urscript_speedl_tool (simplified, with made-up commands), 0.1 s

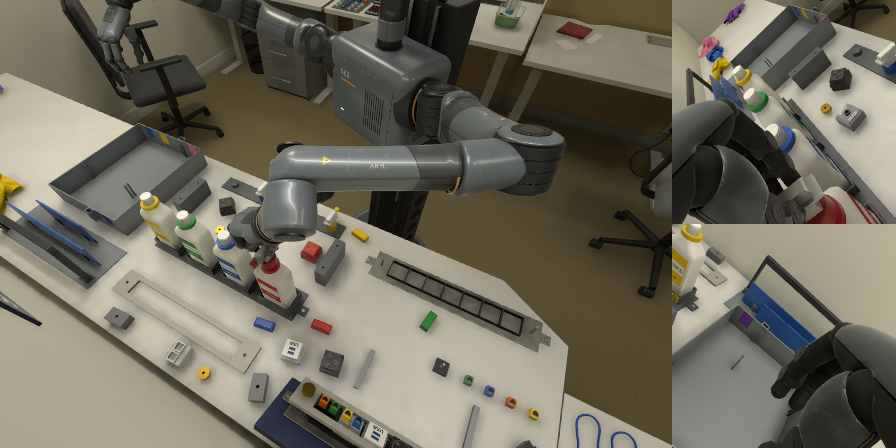R -587 473 943, 1 100 0, -40 1 -92, 37, tips 16 20 124, 26 73 125, 6 74 125, -13 40 67. L -143 544 360, -2 100 0, 82 1 -57, 10, tips 16 -33 123, 25 -59 125, 6 -59 124, -13 -41 61. Base. Camera 794, 0 79 61, 100 0 0

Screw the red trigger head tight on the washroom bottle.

right: speedl(in_tool([0.000, 0.000, 0.000, 0.00, 0.00, 0.00]), a=5)
right: rq_move(155)
right: set_thumb([0.000, 0.000, 0.000])
right: set_index([0.000, 0.000, 0.000])
right: set_middle([0.000, 0.000, 0.000])
right: set_ring([0.000, 0.000, 0.000])
left: speedl(in_tool([0.003, -0.004, 0.009, 0.03, 0.01, 1.25]), a=5)
left: rq_move(255)
left: set_thumb([0.000, 0.000, 0.000])
left: set_index([0.000, 0.000, 0.000])
left: set_middle([0.000, 0.000, 0.000])
left: set_ring([0.000, 0.000, 0.000])
set_base([0.000, 0.000, 0.00])
